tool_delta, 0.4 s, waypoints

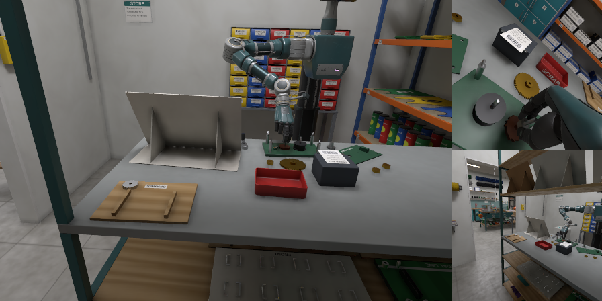R 266 397 1076, -1 100 0, -1 0 -100, 9, tips 15 33 125, 24 57 125, 6 58 125, -10 40 59, -21 40 54. Base. Camera 455, 1 39 92, 100 -2 0

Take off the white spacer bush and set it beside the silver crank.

R500501449500500500491t502515495i499494497m500494497r500501498l500501498 B500500500
